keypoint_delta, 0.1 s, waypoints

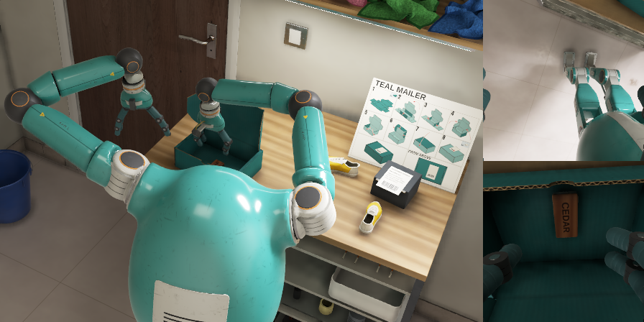R -16 1264 1579, 9 99 14, -84 0 54, 73, tips 0 -46 146, 12 45 147, -12 45 146. L -225 1148 1491, 11 99 0, 98 -11 -17, 126, tips 0 75 145, 12 -74 147, -12 -74 147. Base. Camera 2261, 4 64 77, 100 -6 0

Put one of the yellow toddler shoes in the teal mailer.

R531480468507499510489501498t500499500i500501500m500501500 L500500499501501502501501501t500499501i500500500m500501499 B500500500
